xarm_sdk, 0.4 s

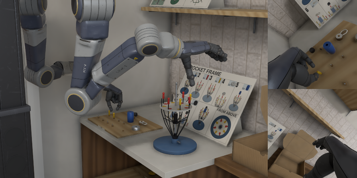R 380 -359 377, 57 -10 -82, 81 -13 58, 96, tips 15 -12 123, 21 106 124, 4 106 125, -13 107 122, -28 104 102. L 531 334 64, 0 0 -100, -98 21 0, 7, tips 15 -31 124, 16 -62 125, 6 -43 74, -10 -40 66, -22 -39 59. Base. Camera -487 -1110 597, 60 76 -24, 78 -62 0
right.set_servo_cartesian([380.2, -358.7, 377.1, 144.9, 0.0, 80.5])
right.set_gripper_position(850)
right.move_thumb(15.0, -12.0, 123.1)
right.move_index(21.1, 105.7, 124.2)
right.move_middle(4.0, 106.3, 125.3)
right.move_ring(-12.5, 106.7, 121.6)
right.move_little(-28.1, 104.4, 102.2)
left.set_servo_cartesian([531.4, 334.3, 63.6, -179.9, 0.1, -102.0])
left.set_gripper_position(59)
left.move_thumb(14.9, -31.1, 124.4)
left.move_index(15.7, -62.1, 124.8)
left.move_middle(6.3, -43.4, 74.0)
left.move_ring(-9.8, -40.1, 66.1)
left.move_little(-21.6, -39.4, 59.3)
base.move(0.0, 0.0, 0.0)

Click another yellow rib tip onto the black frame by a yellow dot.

right.set_servo_cartesian([380.3, -358.4, 377.1, 144.9, 0.0, 80.5])
left.set_servo_cartesian([529.0, 337.0, 41.2, -180.0, 0.0, -102.0])
left.set_gripper_position(52)
left.move_thumb(14.9, -33.5, 124.4)
left.move_index(15.6, -61.3, 125.3)
left.move_middle(6.3, -43.3, 73.9)
left.move_ring(-9.8, -40.2, 66.2)
left.move_little(-21.3, -39.5, 58.9)
base.move(-0.1, -0.1, 0.0)
